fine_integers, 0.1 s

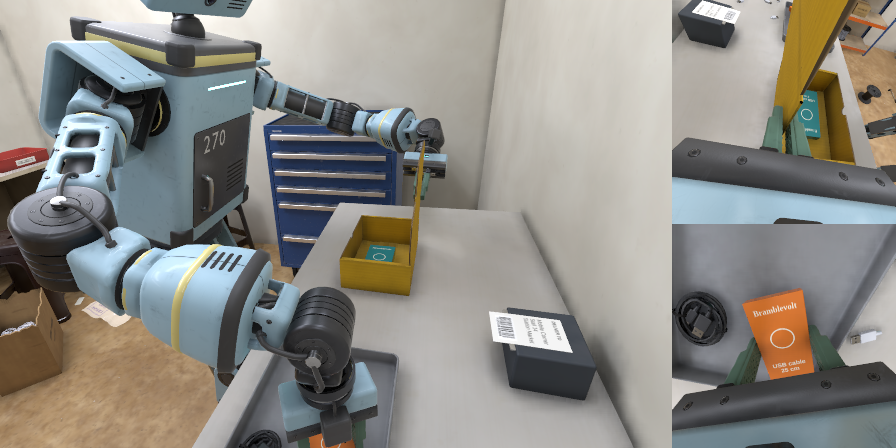R 494 -520 36, 1 1 -100, 86 51 1, 58. L 570 90 167, -8 -84 -54, -100 8 2, 6. Base. Camera 595 -809 518, -24 87 -44, 97 25 -5
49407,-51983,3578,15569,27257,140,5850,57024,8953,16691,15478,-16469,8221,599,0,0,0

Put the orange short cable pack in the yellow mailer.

49359,-51475,9978,15924,27050,139,5482,57005,8950,16611,15505,-16490,8191,0,14,7,0
